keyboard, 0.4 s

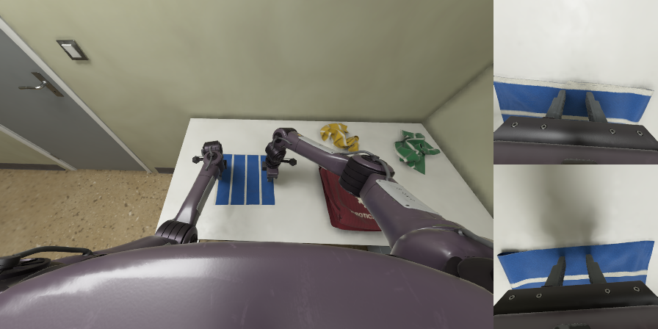R 116 741 400, 0 100 0, -2 0 -100, 36. L -137 741 410, 0 100 0, 1 0 100, 36. Base. Head 0 57. Camera 1565, 0 84 54, 100 0 0

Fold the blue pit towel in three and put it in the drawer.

R> d1 f6 s1 L> f6 s1 k1
